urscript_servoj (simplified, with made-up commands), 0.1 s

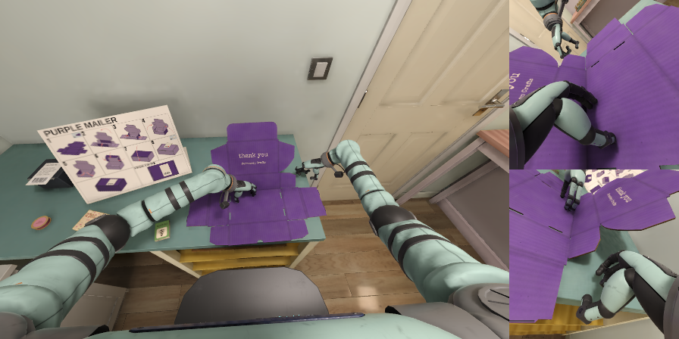R joints 38 27 -8 53 97 -93 -38, 528 -253 19, -10 11 -99, 44 90 5, 25, tips 13 13 90, 13 66 92, 5 36 63. L joints 41 28 -56 88 71 -59 4, 443 14 15, 1 -1 -100, -42 91 -1, 56, tips 13 -5 104, 18 -73 105, 3 -73 105. Torso joints 349. Base. Head -3 49. Camera 85 -5 625, 64 -3 -77, -5 -100 0
right: servoj([0.6558, 0.4730, -0.1312, 0.9265, 1.7004, -1.6275, -0.6705])
right: rq_move(176)
right: set_thumb([0.013, 0.013, 0.090])
right: set_index([0.013, 0.066, 0.092])
right: set_middle([0.005, 0.036, 0.063])
left: servoj([0.7230, 0.4926, -0.9715, 1.5288, 1.2403, -1.0323, 0.0707])
left: rq_move(78)
left: set_thumb([0.013, -0.005, 0.104])
left: set_index([0.018, -0.073, 0.105])
left: set_middle([0.003, -0.073, 0.105])
set_torso([0.349])
set_base([0.000, 0.000, 0.0000])
set_head([-0.0510, 0.8476])

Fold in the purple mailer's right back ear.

right: servoj([0.6510, 0.4455, -0.1551, 0.9668, 1.6705, -1.6026, -0.6290])
right: rq_move(175)
right: set_middle([0.004, 0.036, 0.062])
left: servoj([0.7155, 0.4847, -0.9771, 1.5035, 1.2386, -1.0169, 0.0449])
left: rq_move(80)
left: set_thumb([0.009, -0.007, 0.104])
left: set_middle([0.004, -0.076, 0.107])
